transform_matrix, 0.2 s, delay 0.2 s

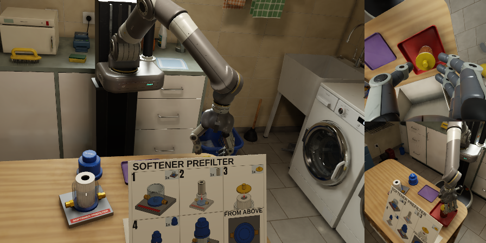R 678 143 148, -1 -2 -100, 58 81 -2, 58, tips 0 -42 176, 30 39 178, 0 39 178, -30 39 178. Camera 1481 -435 814, -76 42 -49, 42 90 13
matrix: -0.812 0.584 -0.012 0.678 0.584 0.812 -0.017 0.143 0.000 -0.021 -1.000 0.148; gripper: 0.058; thumb: 0.000 -0.042 0.176; index: 0.030 0.039 0.178; middle: 0.000 0.039 0.178; ring: -0.030 0.039 0.178

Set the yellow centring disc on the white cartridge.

matrix: -0.811 0.584 -0.011 0.678 0.584 0.811 -0.016 0.143 -0.001 -0.019 -1.000 0.134; gripper: 0.024; thumb: 0.000 -0.024 0.176; index: 0.030 0.020 0.178; middle: 0.000 0.021 0.178; ring: -0.030 0.020 0.178
